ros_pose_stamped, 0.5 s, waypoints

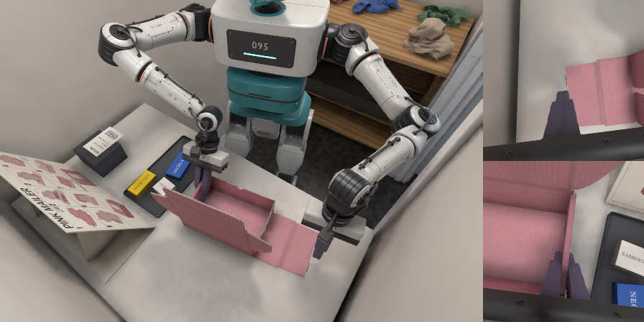R 501 -86 21, 44 -6 -89, -13 -99 0, 9. L 585 286 54, 18 -3 -98, -12 -99 1, 0. Base. Camera 881 198 800, -56 -21 -80, -31 95 -3
right_pose: {position: {x: 0.5010, y: -0.0864, z: 0.0209}, orientation: {x: 0.971, y: -0.064, z: 0.229, w: 0.014}}
right_gripper: {position: 0.0090}
left_pose: {position: {x: 0.5851, y: 0.2864, z: 0.0540}, orientation: {x: 0.994, y: -0.059, z: 0.090, w: 0.009}}
left_gripper: {position: 0.0000}
base: {forward: 0.0000, left: 0.0000, turn_left: 0.000}

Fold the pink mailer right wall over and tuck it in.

right_pose: {position: {x: 0.5016, y: -0.1026, z: 0.0189}, orientation: {x: 0.973, y: -0.056, z: 0.225, w: 0.012}}
right_gripper: {position: 0.0068}
left_pose: {position: {x: 0.5851, y: 0.2863, z: 0.0520}, orientation: {x: 0.994, y: -0.060, z: 0.090, w: 0.008}}
left_gripper: {position: 0.0003}
